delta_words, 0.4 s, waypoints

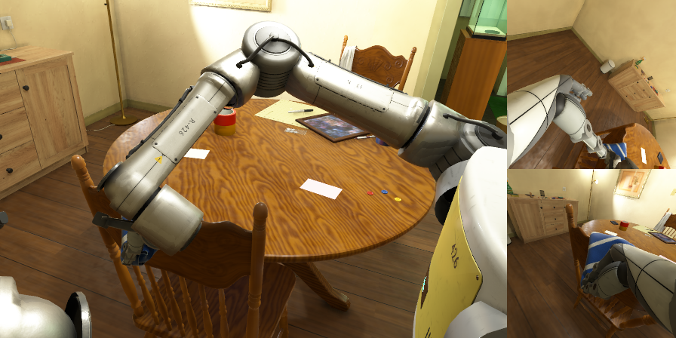R -211 494 537, -43 90 5, -4 -7 100, 0, tips 17 41 135, 26 51 135, 6 51 135, -11 47 60. L -263 215 234, -2 35 94, 88 -43 18, 104, tips 9 10 133, 25 -112 135, 7 -113 135, -11 -113 131. Camera 680, 2 49 87, 100 -4 0

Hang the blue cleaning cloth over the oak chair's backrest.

R left 2 near 2t499500498i501512502m500512500r500499503 L tipaway 0
